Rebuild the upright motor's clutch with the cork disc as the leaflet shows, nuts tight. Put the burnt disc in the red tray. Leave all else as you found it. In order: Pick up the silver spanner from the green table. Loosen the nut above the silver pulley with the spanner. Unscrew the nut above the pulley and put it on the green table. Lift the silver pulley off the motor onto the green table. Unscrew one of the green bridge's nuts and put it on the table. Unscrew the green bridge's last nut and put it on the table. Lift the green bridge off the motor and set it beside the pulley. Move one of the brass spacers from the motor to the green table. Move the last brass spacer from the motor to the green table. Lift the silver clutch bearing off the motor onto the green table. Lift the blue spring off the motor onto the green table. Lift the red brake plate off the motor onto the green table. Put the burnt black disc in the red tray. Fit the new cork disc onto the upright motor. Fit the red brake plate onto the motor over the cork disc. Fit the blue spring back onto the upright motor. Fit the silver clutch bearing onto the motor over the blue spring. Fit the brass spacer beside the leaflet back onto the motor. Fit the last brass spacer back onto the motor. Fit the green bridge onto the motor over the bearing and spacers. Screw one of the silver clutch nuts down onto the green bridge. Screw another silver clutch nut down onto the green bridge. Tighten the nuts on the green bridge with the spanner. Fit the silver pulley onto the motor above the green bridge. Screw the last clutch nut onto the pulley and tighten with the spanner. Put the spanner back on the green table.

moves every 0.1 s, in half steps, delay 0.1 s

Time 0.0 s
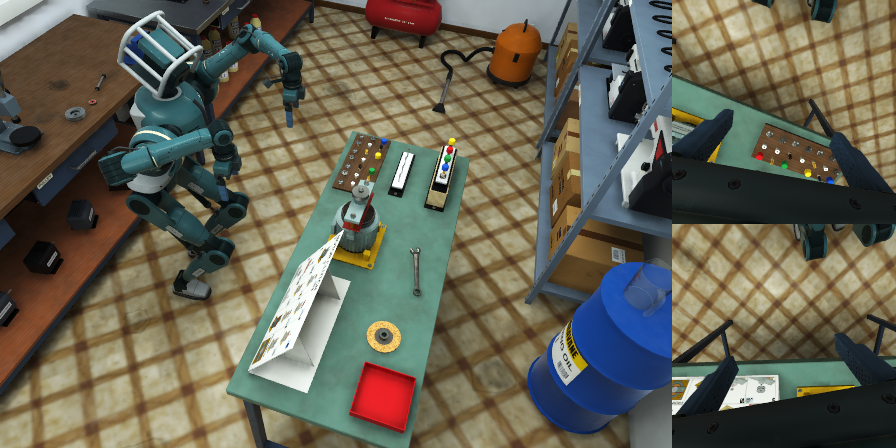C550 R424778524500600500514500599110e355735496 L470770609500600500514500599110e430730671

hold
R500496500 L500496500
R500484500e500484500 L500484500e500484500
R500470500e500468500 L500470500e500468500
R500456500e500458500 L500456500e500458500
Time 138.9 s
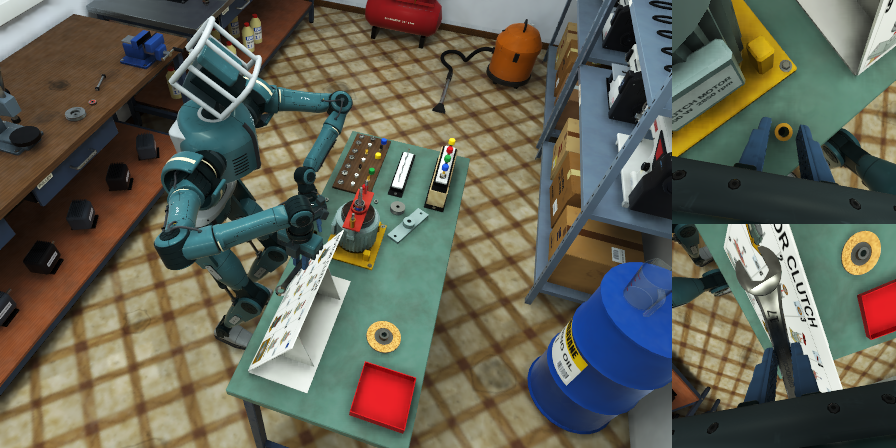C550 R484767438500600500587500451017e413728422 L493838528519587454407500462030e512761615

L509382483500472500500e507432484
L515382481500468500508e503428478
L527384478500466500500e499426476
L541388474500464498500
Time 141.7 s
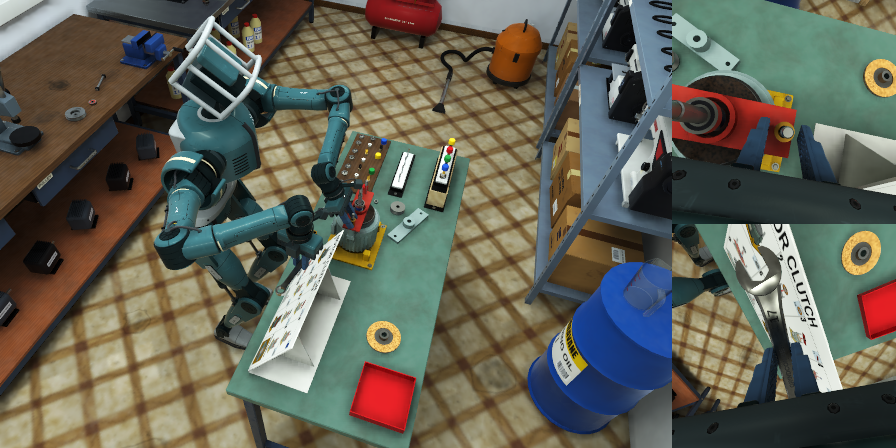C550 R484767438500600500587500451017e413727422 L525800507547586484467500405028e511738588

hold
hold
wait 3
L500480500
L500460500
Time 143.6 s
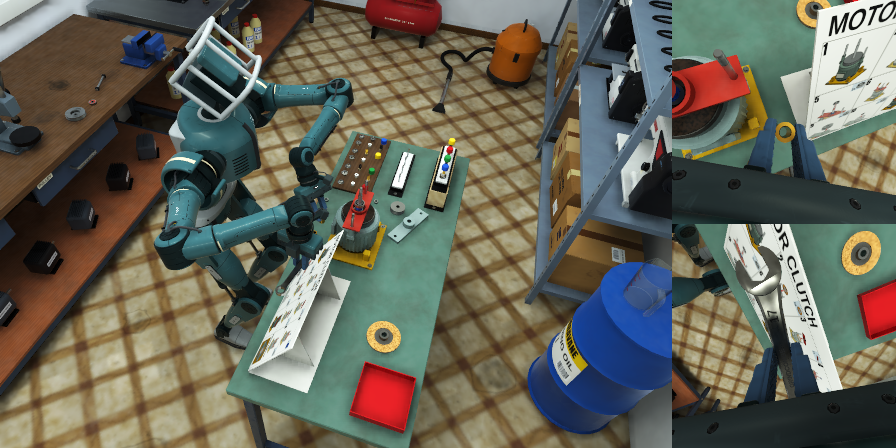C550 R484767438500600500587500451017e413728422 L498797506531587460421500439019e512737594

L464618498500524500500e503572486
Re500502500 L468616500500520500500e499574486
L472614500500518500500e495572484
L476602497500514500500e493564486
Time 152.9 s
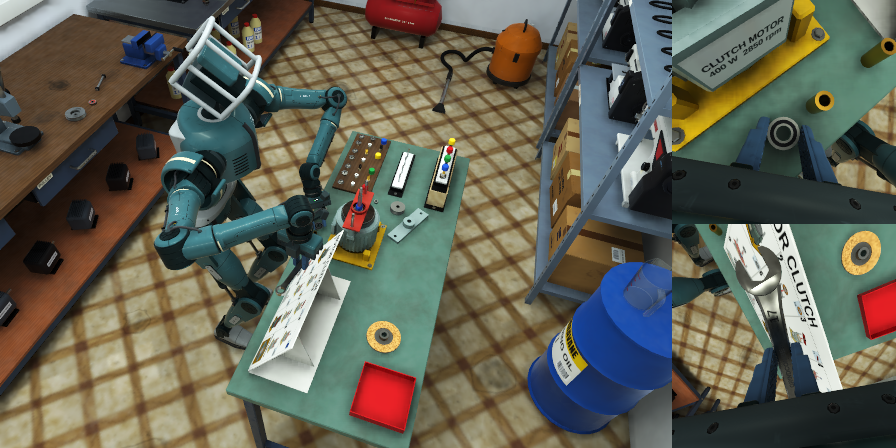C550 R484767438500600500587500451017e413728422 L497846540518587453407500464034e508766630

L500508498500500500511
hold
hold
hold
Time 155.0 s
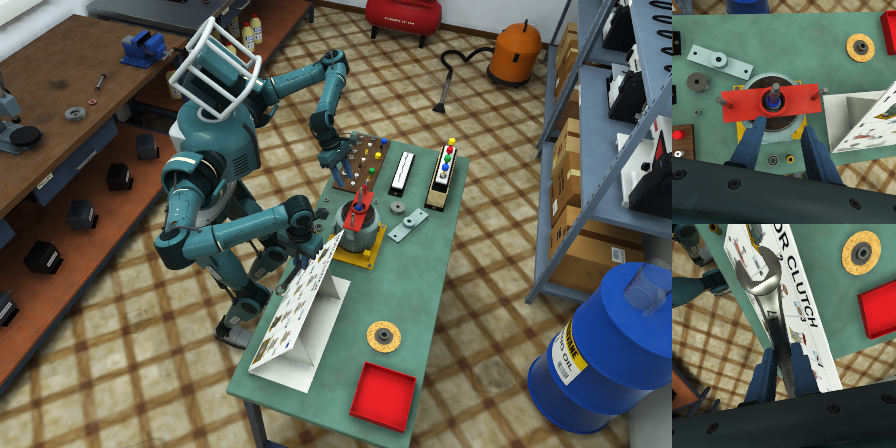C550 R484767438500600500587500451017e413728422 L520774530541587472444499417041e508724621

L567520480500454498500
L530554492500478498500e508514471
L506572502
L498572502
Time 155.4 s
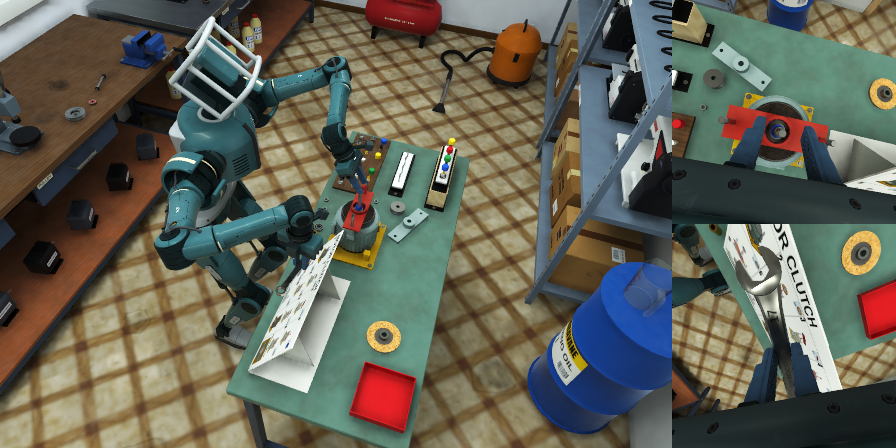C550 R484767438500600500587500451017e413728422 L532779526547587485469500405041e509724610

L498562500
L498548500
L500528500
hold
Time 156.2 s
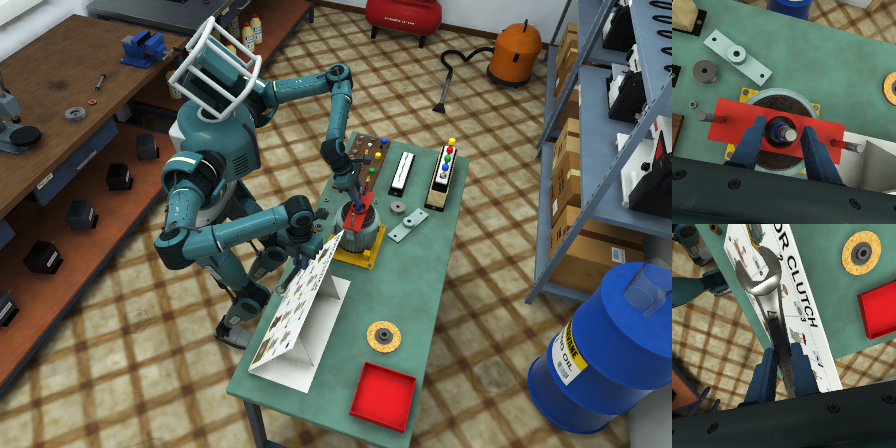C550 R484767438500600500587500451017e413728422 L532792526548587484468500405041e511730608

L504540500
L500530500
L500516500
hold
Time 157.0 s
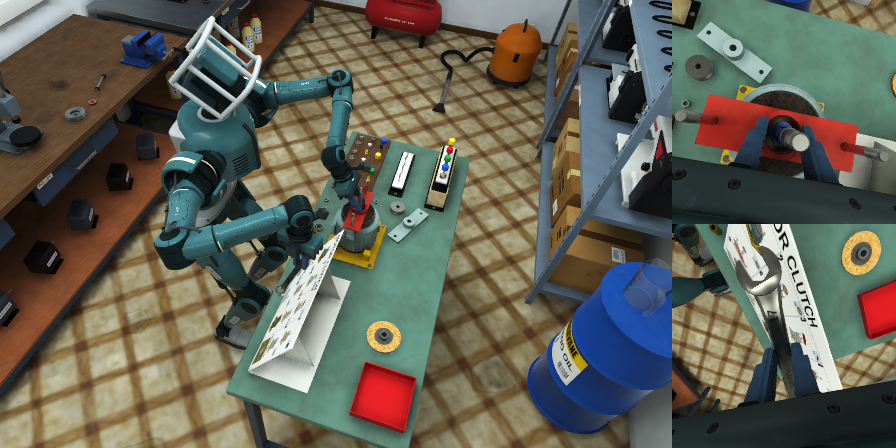C550 R484767438500600500587500451017e413728422 L532799526547587484468500405031e512734608

hold
hold
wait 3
L500480500
L500456500e494474504
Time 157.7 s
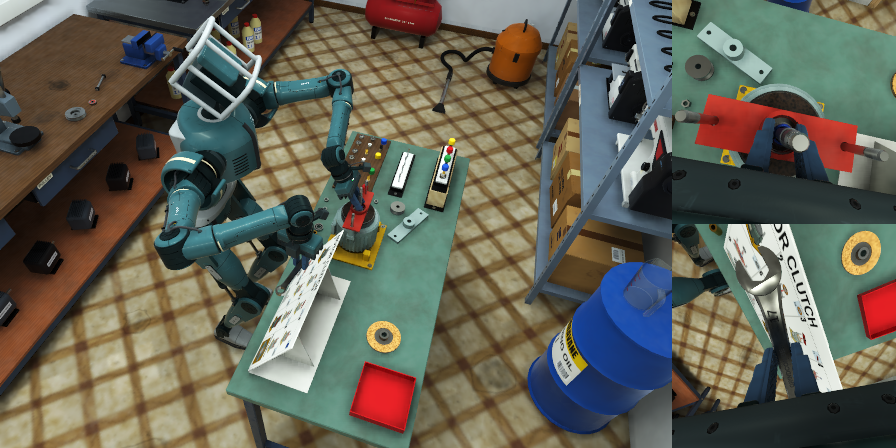C550 R484767438500600500587500451017e413728422 L532799526547587484468500405022e512734608

L500438500e490462507
L500428500
L502424500
L502424500
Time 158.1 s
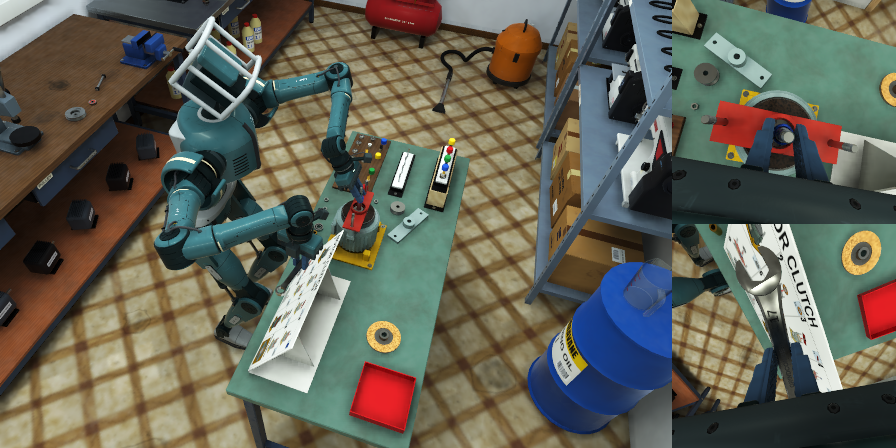C550 R484767438500600500587500451017e413728422 L532787526547587484468500405022e511728609

L500422500
L494428504500504500500
L472452530500526500500
L449484555500548500500
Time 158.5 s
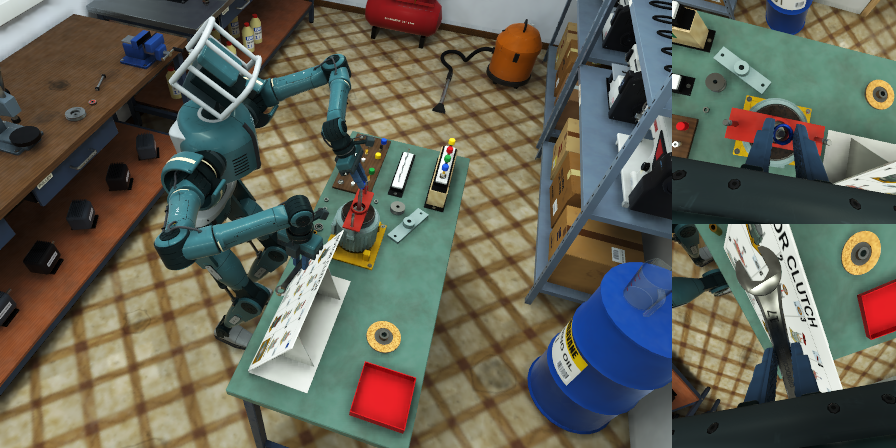C550 R484767438500600500587500451017e413728422 L532771526547587483467500406022e508721611

L440526571498556502500
L444562571498552502500e480546613
L454588565500546502500
L461602556500542502500
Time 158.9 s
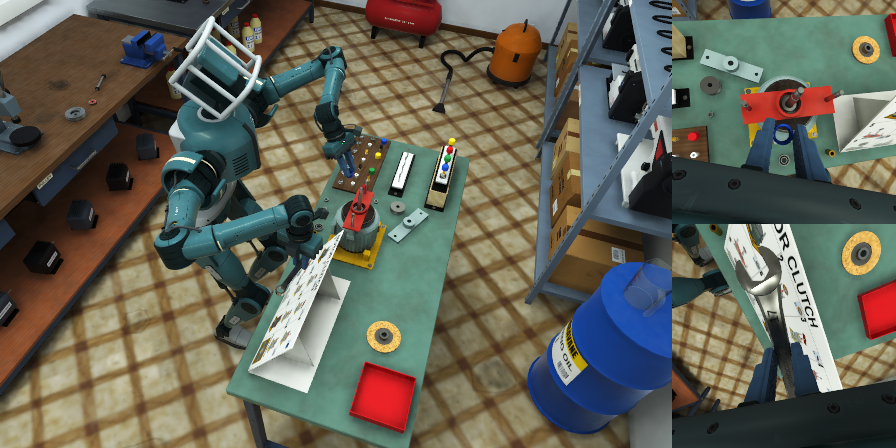C550 R484767438500600500587500451017e413728422 L521775540539586467435500424022e505727633

L466612544500538502500
L470616534500532500500
L473614522500524500500e491552525
L475616515500520500500e495552514
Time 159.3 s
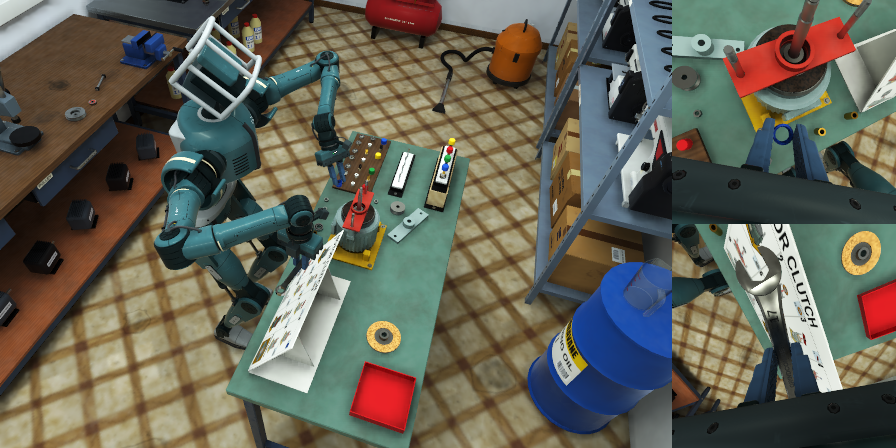C550 R484767438500600500587500451017e413728422 L513798550528586458417500445022e501741647

Re502508500 L475618511500518500500e498554504
L476618509500516500500e502556496
L476610507500514500500
L478604505500512500500
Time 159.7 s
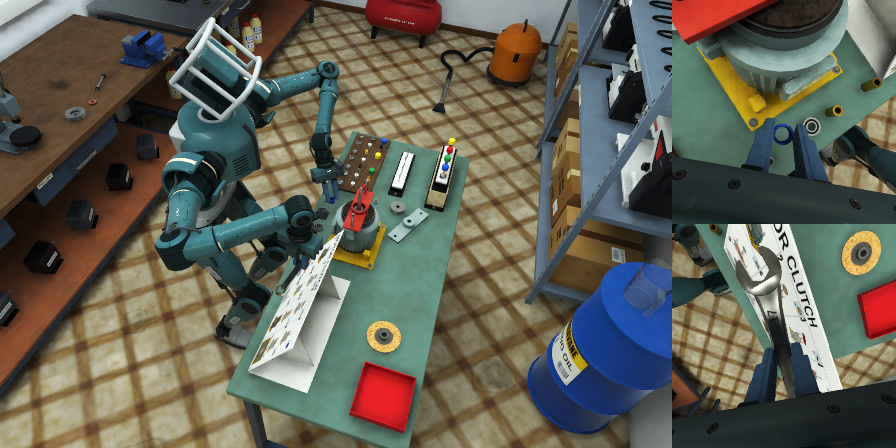C550 R484767438500600500587500451017e413728422 L508823552522586455410500457022e500752648

L484580503500508500500
L488558501500506500500
L494540500
L498530500e502512494
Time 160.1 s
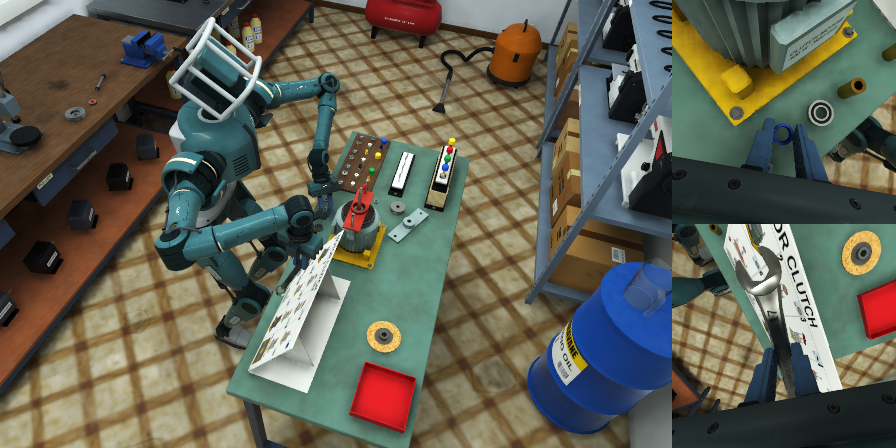C550 R484767438500600500587500451017e413728422 L505841553518586453407500463022e500763646

L500516500
hold
hold
hold
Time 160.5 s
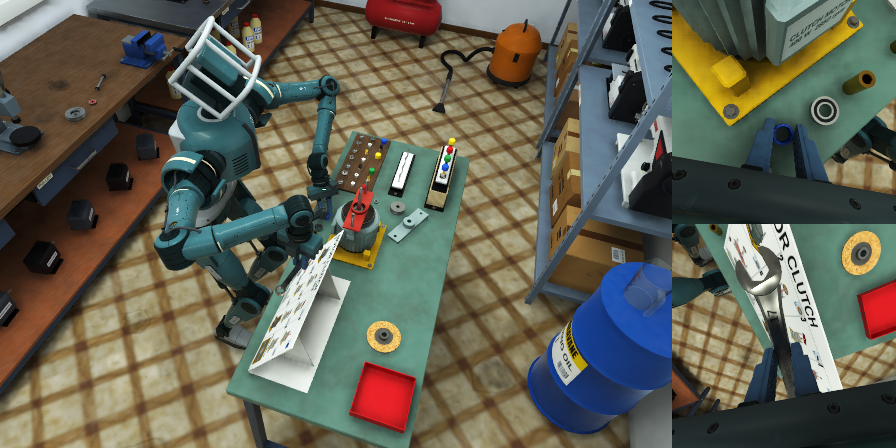C550 R484767438500600500587500451017e413728421 L504845552519586453407501464022e501764646

L500500500500500500500
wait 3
L500500500500500500511
hold
hold
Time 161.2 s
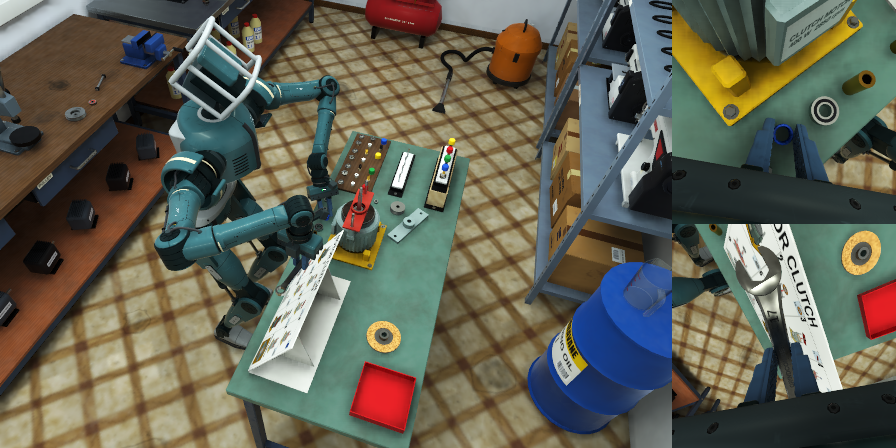C550 R484767438500600500587500451017e413728421 L504845552519586453407501464024e501765646

hold
hold
L500486502500500502500
L502468502
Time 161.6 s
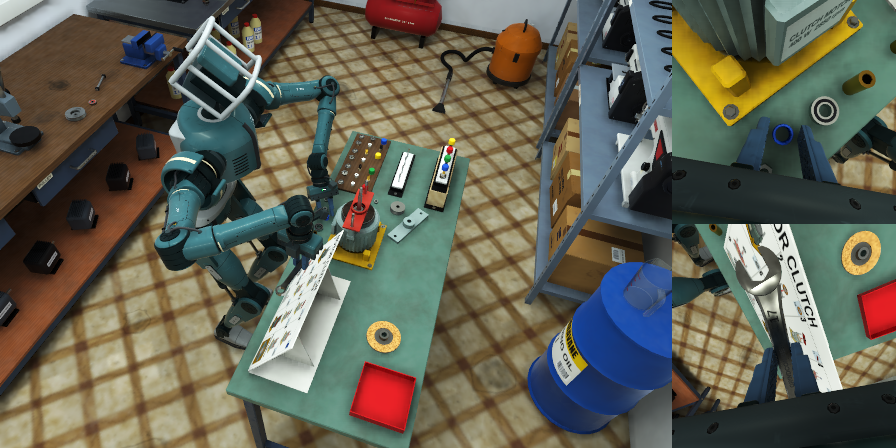C550 R484767438500600500587500451017e413728421 L504844552519586453407500464033e501765646

L510438497502496500500
L518408491502490500500e506446506
L521390487500488500500e506436502
L525382485500486500500
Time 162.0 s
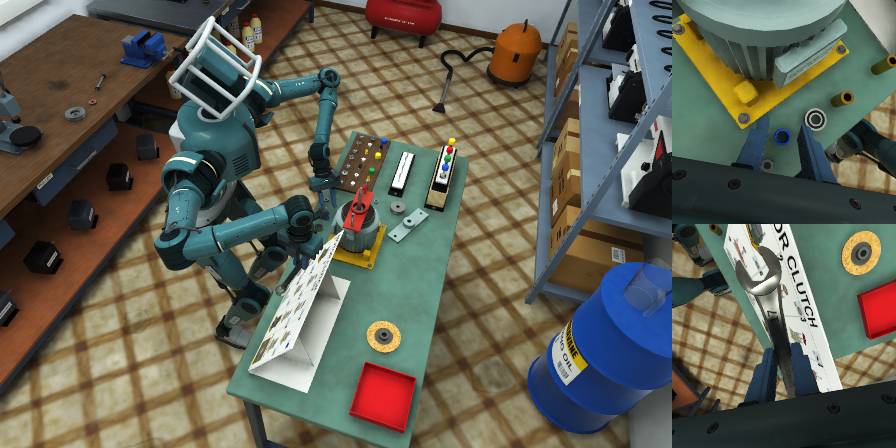C550 R484767438500600500587500451017e413728421 L507829551520587454409500460033e501757647

L525384483500486500500
L527382482500484500540
L529386480500480500540e505438486
L531388478500478500536
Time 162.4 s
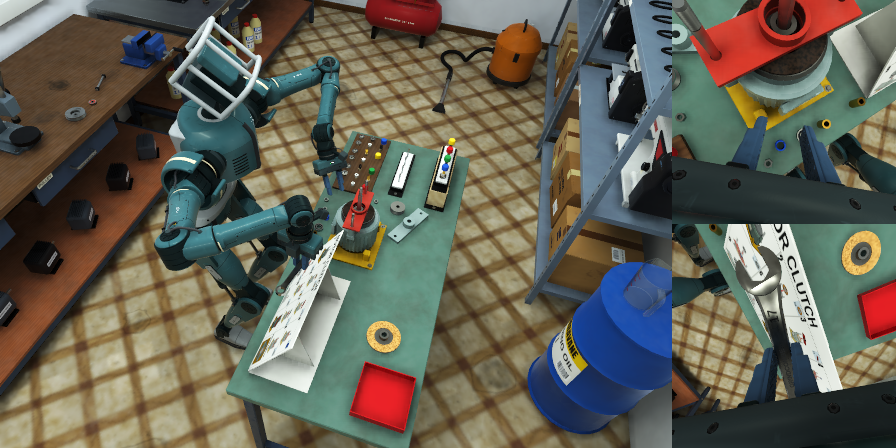C550 R484767438500600500587500451017e413728421 L512803548526586457414500449043e502745646

L532390470500470500500
L538394464500460500500
L547404449500450500500e519432417
L555420437502442500500
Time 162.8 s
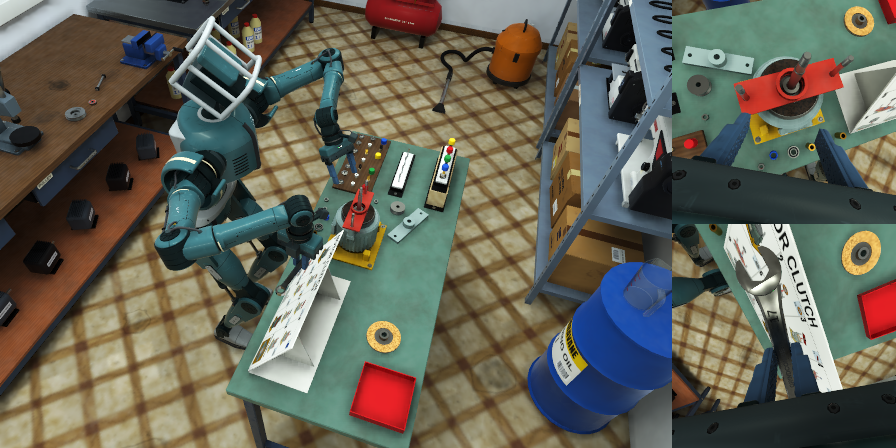C550 R484767438500600500587500451017e413728422 L520780541535587464430500429074e504732638

L556454433502438498500
L554490431500440498500
L535530454500460498500
L513558483
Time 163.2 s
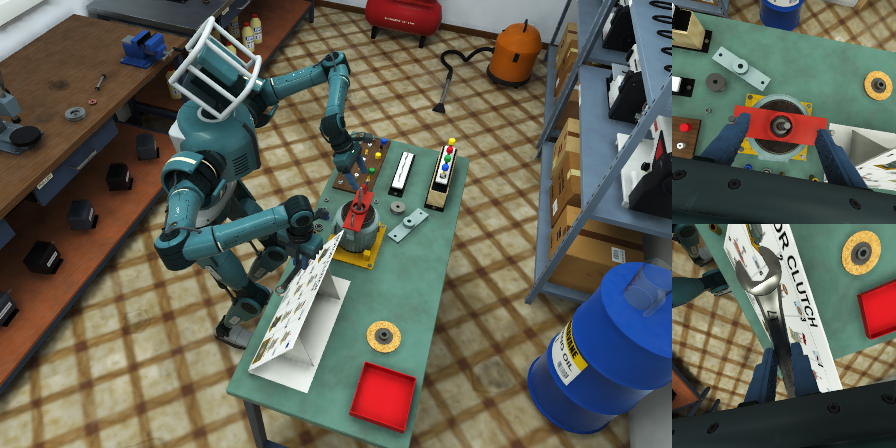C550 R484767438500600500587500451017e413728421 L531773527546587483465500406074e508722614

L502572502
L500574502
L500560500
L498546500
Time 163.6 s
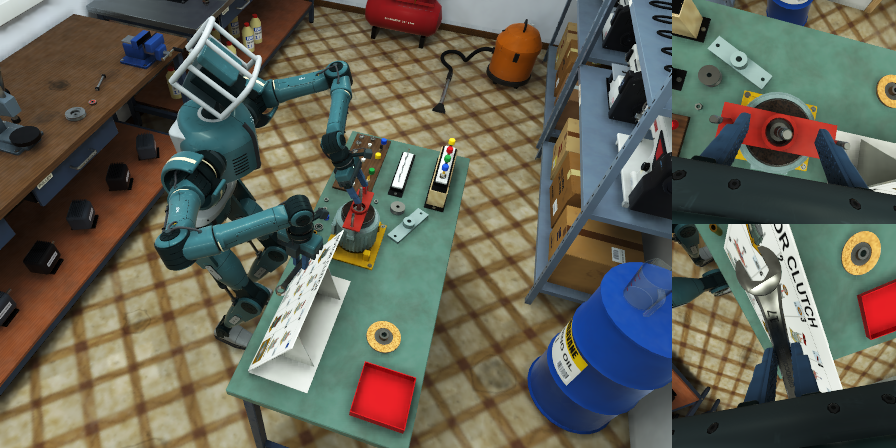C550 R484767438500600500587500451017e413728422 L532787526547587484468500405074e510728609

L498526500
hold
hold
hold
L502524500e502504496
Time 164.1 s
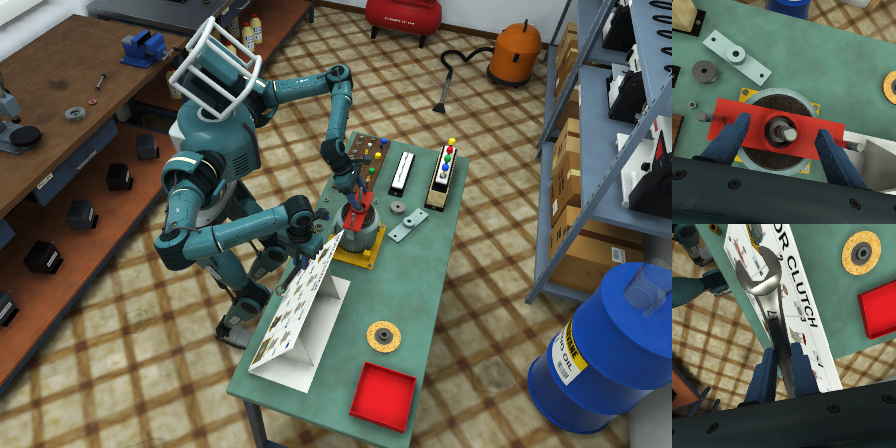C550 R484767438500600500587500451017e413728421 L531792526547587484468500405074e511731609

L502548500
L500552500
L500542500
L500524500
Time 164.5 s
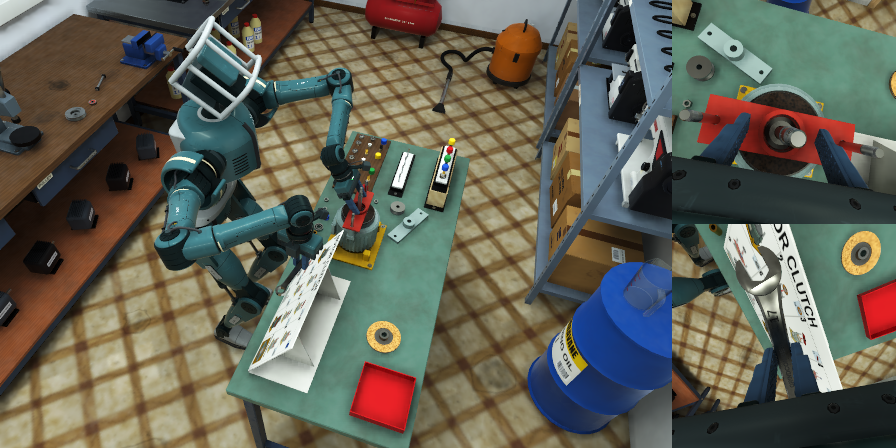C550 R484767438500600500587500451017e413728421 L532800526547587484468500405074e512735607

hold
L500500500
L500500500500498500460
L500500500500498500460
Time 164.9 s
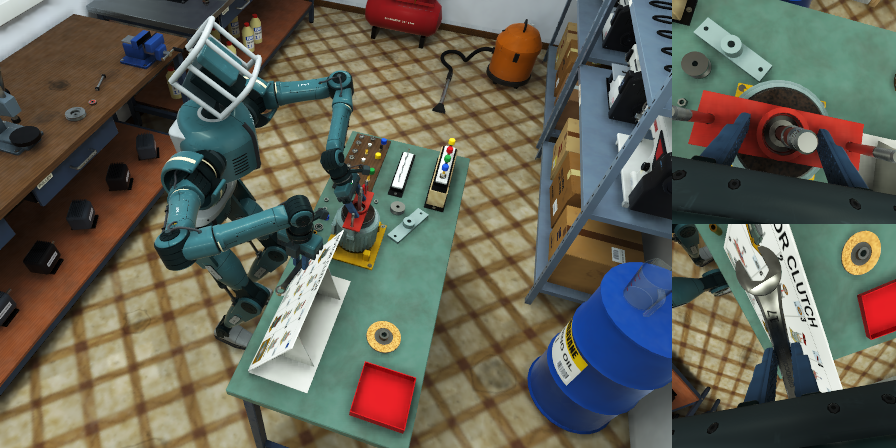C550 R484767438500600500587500451017e413728421 L532803526547587484468500405074e513736607

L500500500500500500460
L500500500500500500460
L500500500500500500460
L500500500500500500490
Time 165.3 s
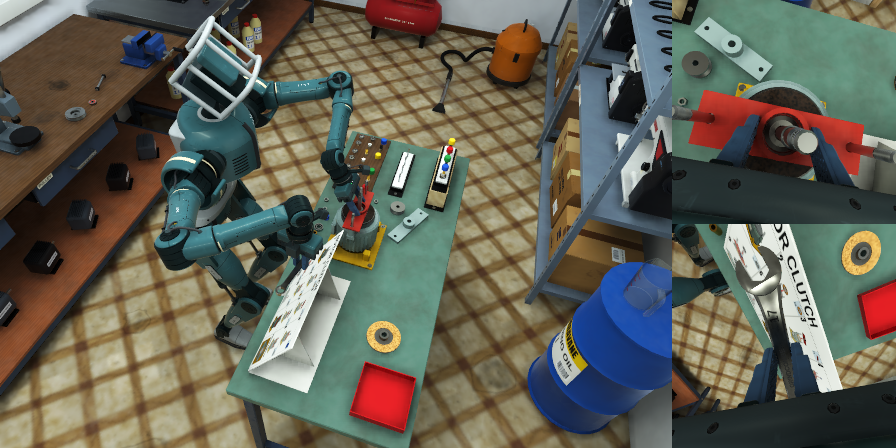C550 R484767438500600500587500451017e413728421 L532803526547587484469500405056e513736607

L500500500500500500490
L500500500500500500490
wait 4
L500476500
L500452500
L500426498
L498416498
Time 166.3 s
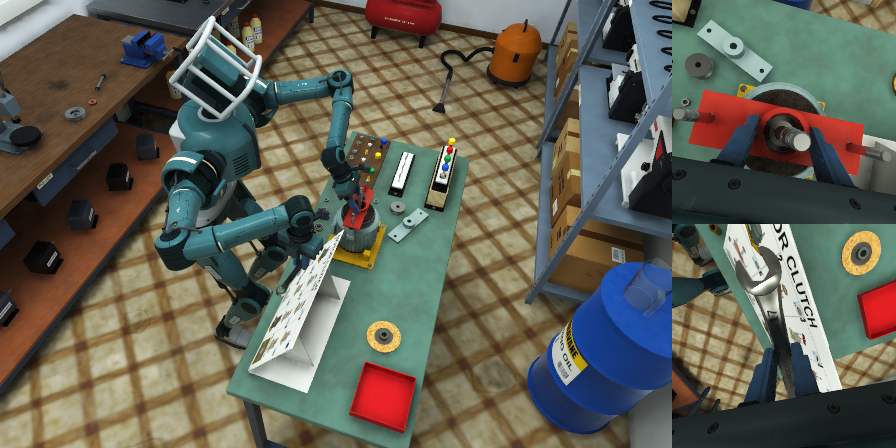C550 R484767438500600500587500451017e413728421 L532797526547587484468500405056e512732608

L500412500e486454509
L500414500e486456507
L500414500e486460505
L498418506500506500500e487468517
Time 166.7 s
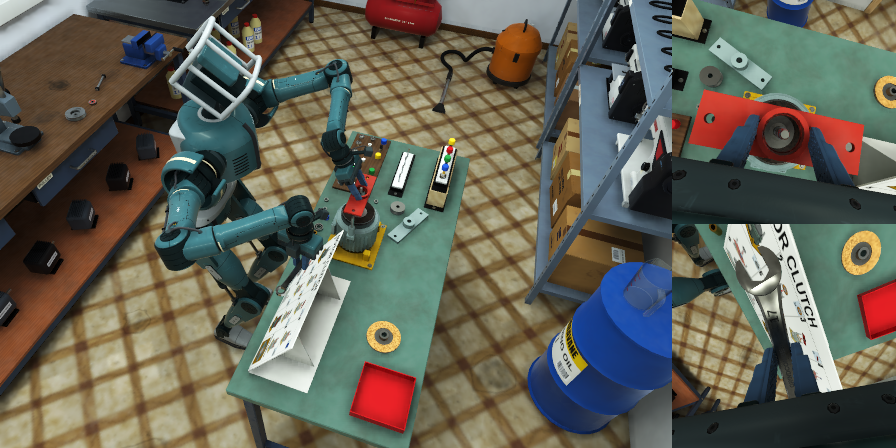C550 R484767438500600500587500451017e413728421 L532781526547587484468500405056e510725609

L492438538498540500500e484488577
L484466575498576500500
L482508601498588500500
L486544607498584500500
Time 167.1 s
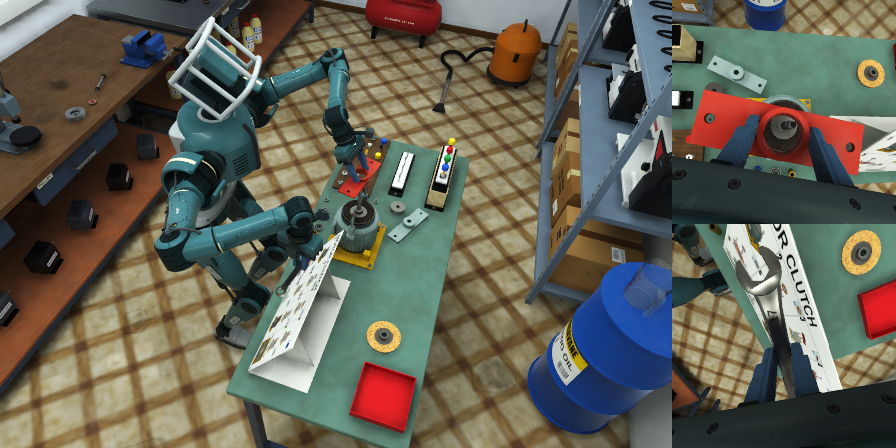C550 R484767438500600500587500451017e413728421 L529768537538587468436500423056e505727634

L493564599500578500500
L503568590500576500500
L510584576500570500500
L515602559498562500500
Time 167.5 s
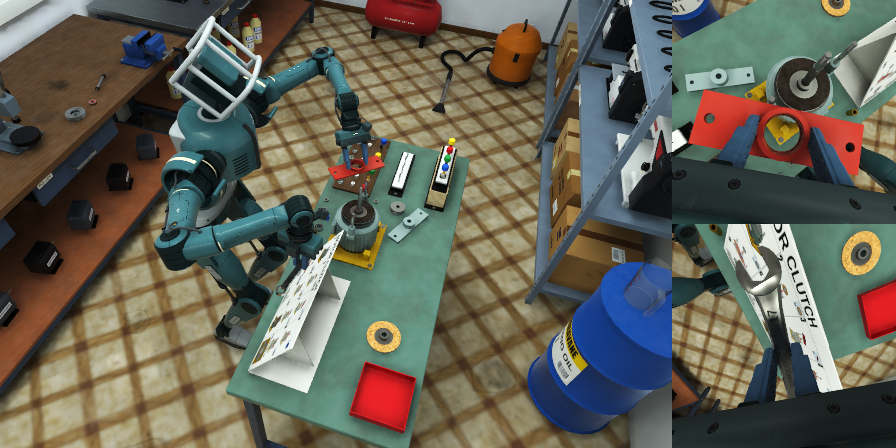C550 R484767438500600500587500451017e413728421 L529780555517587453406500465056e497739652

L516618541500554498500e493544512
L516624527500544498500e508536494
L515626513500536498500
L515630509500532500500
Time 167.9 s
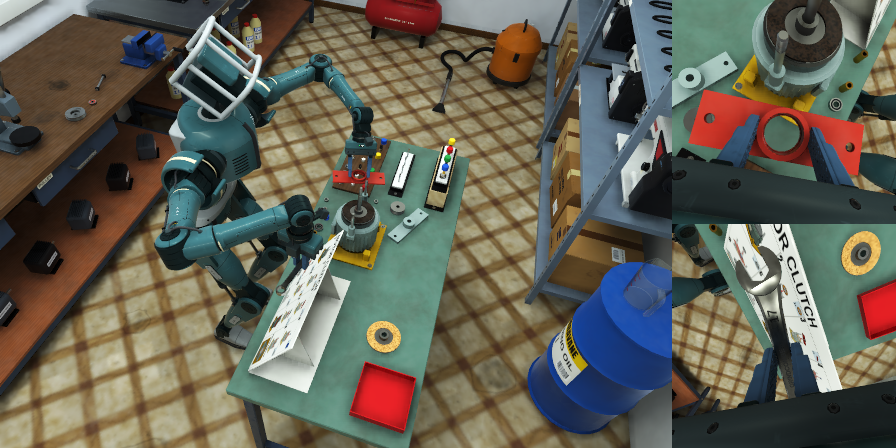C550 R484767438500600500587500451017e413728421 L533805565498586450400500504056e495749656

L514622505500528498500
L512618501500524498500
L510594499500518498500
L506572500502514500500
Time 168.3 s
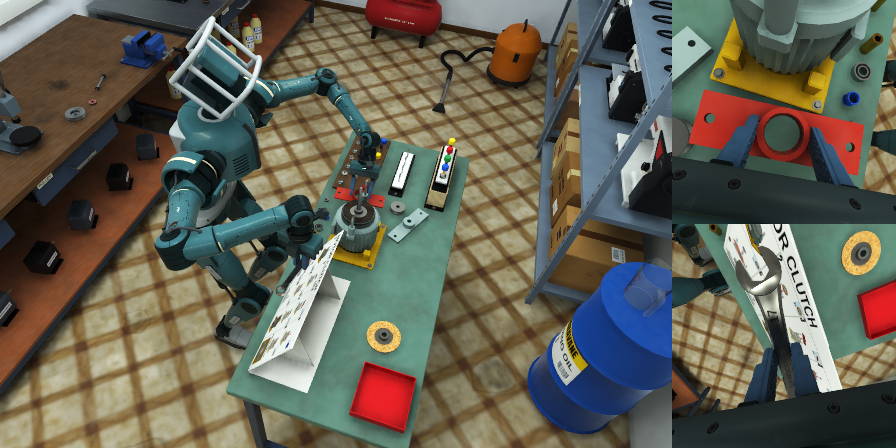C550 R484767438500600500587500451017e413728421 L536832566488586451403500525056e499761649

L504544500500508500500
L500530500
L500516500
hold
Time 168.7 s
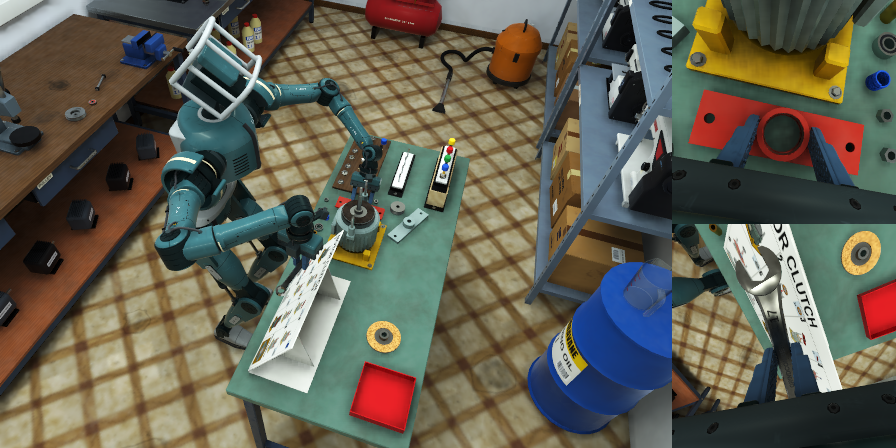C550 R484767438500600500587500451017e413728421 L537845566484586452405500531056e501767644

hold
L498502500502502502511
hold
hold
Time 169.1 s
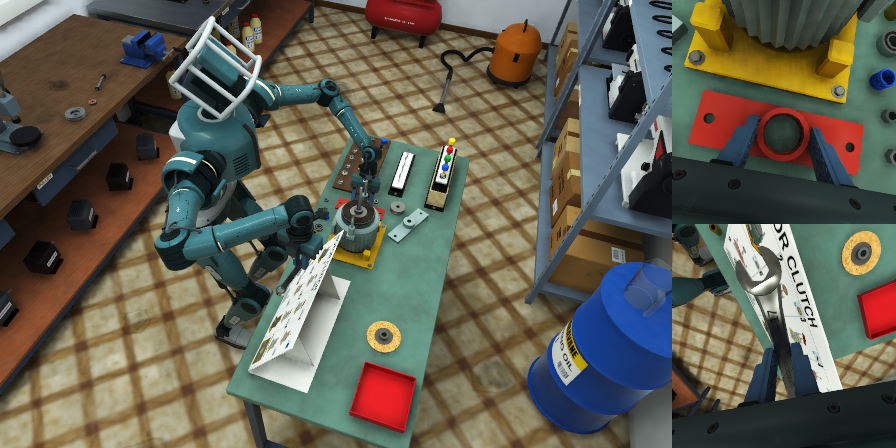C550 R484767438500600500587500451017e413728422 L537846565485587452405501532056e501768644

L500500502500500500500
hold
L500488500
L500468498e502476506
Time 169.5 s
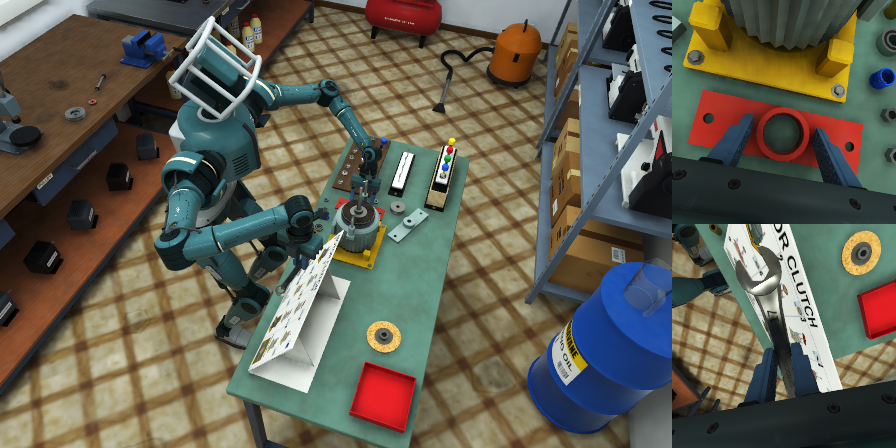C550 R484767438500600500587500451017e413728421 L537846565485587453405501532067e501768644

L496434494500492500500e497464518
L489404485500480502500e491456527
L489386479500470500500e488448531
L489380475500466500481e488442529
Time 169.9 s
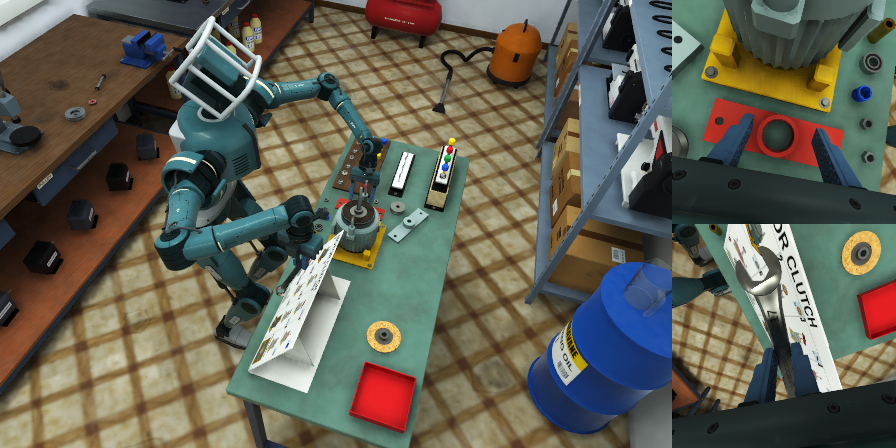C550 R484767438500600500587500451017e413728421 L536829563489587451403500523067e499758649

L488380473500460502500
L490378470500456502500
L492380468500448500500
L496380462500440500500
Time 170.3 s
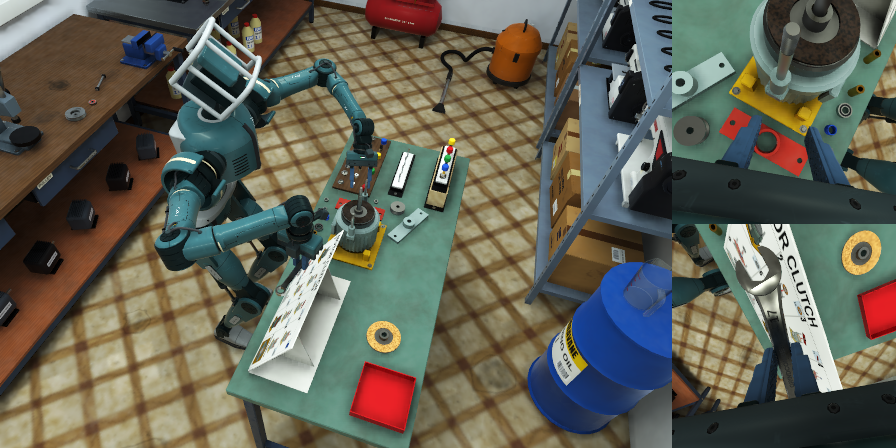C550 R484767438500600500587500451017e413728422 L533803557504587450400500492048e498747652

L498388456500432502500
L501394448500422502500
L502410436500416500500e533422416
L502426420500412500500
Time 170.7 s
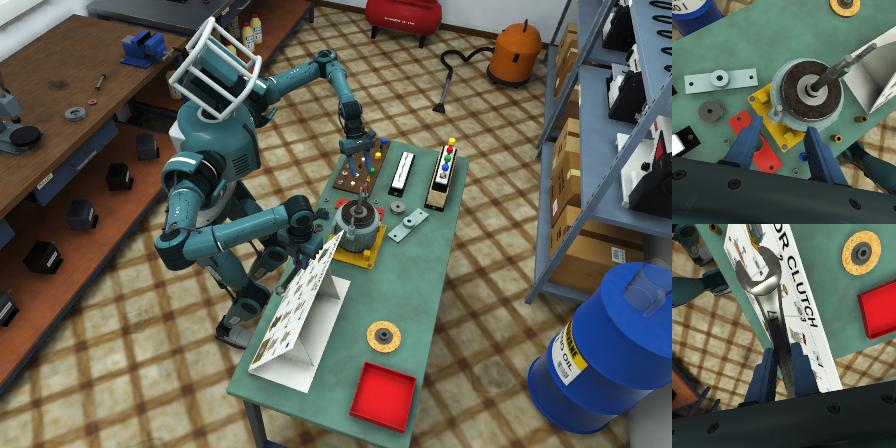C550 R484767438500600500587500451017e413728422 L533782549525587457413500450048e501737646

L497454410500416500500
L493486406500424500500
L494522428500444500500
L496550464
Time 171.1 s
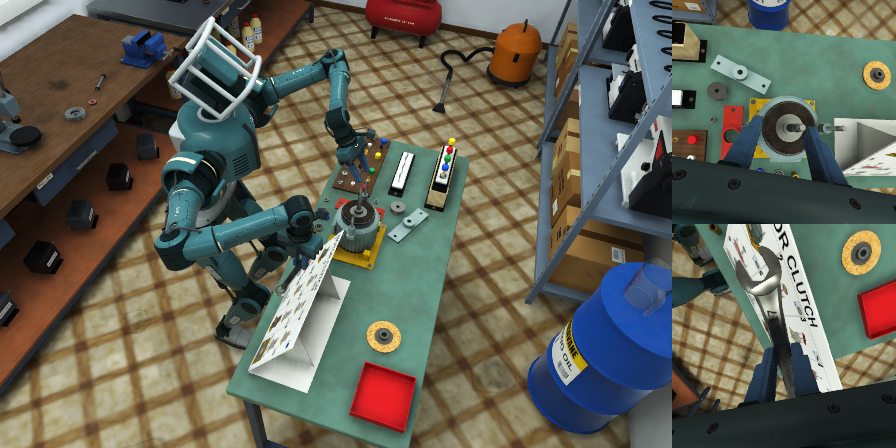C550 R484767438500600500587500451017e413728422 L532772531545587479457500410048e508723618

L500568494498494500500
L498572502e510526495
L498564500
L498548500
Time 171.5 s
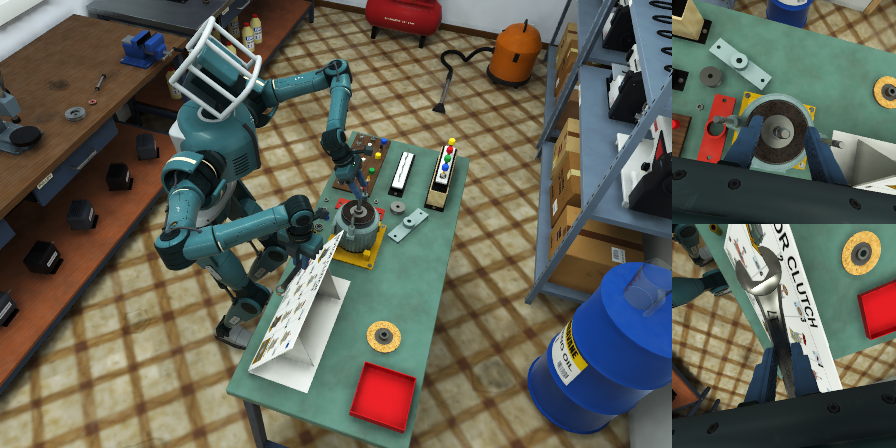C550 R484767439500600500587500451017e413728422 L532784526547587484468500405048e510727609

L500532502
L500514502
hold
hold
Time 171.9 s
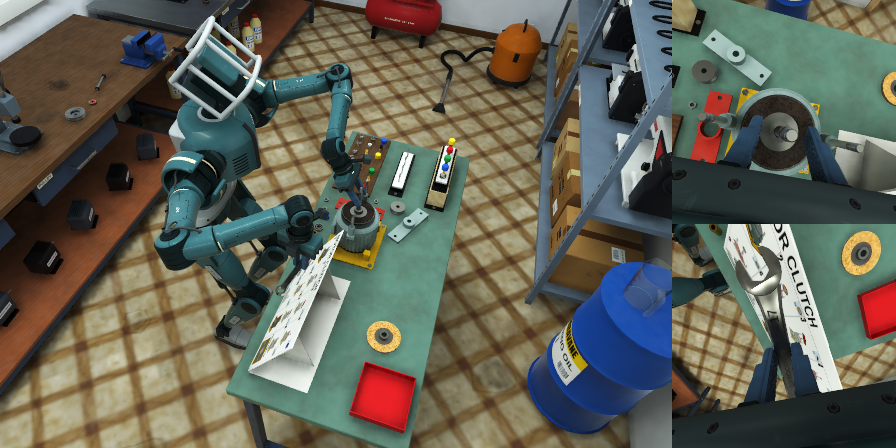C550 R484767438500600500587500451017e413728421 L531792526547587483468499405048e511730609

hold
L502516500
L502534498
L500546498
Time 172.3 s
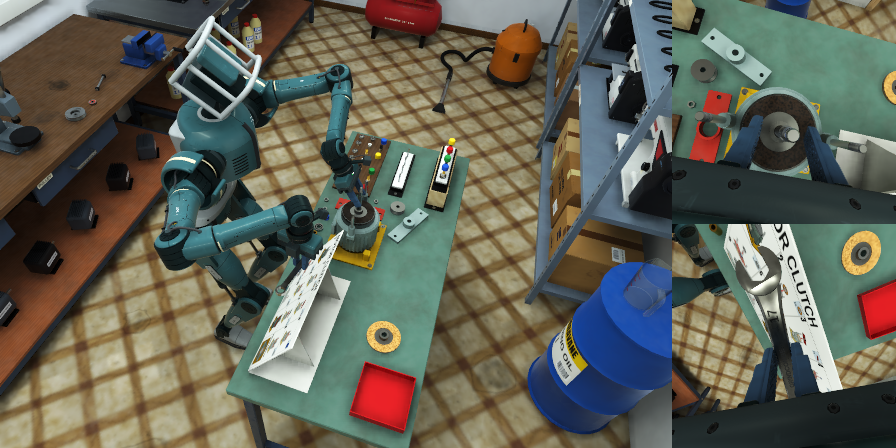C550 R484767438500600500587500451017e413728421 L532794526547587484468499405048e511731609

L500548498
L500542500
L500530500
L500516500
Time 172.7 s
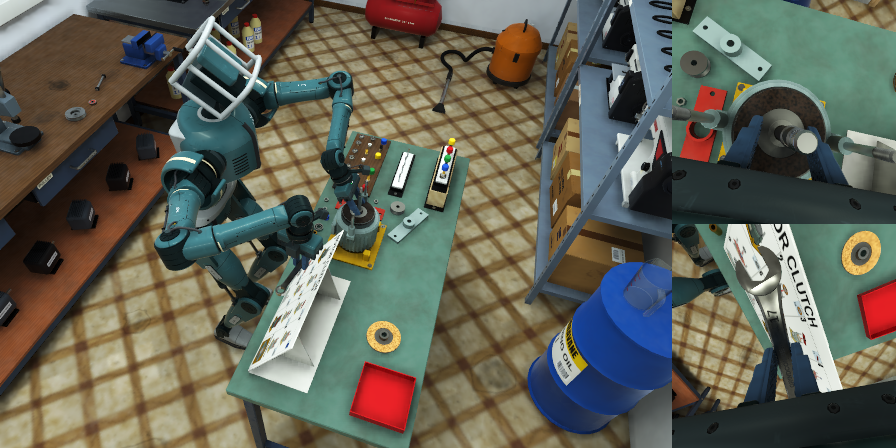C550 R484767438500600500587500451017e413728421 L532804526547587483468499405048e513737607

hold
hold
L500498500502500500460
L500498500502500500460
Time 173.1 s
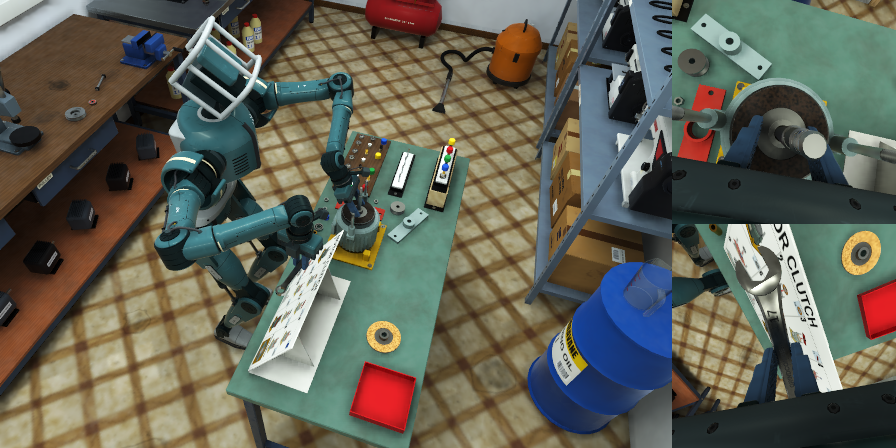C550 R484767438500600500587500451017e413728421 L532805526547587484468500405044e513737607

L500500500500500500460
L500500502500500500465
hold
hold
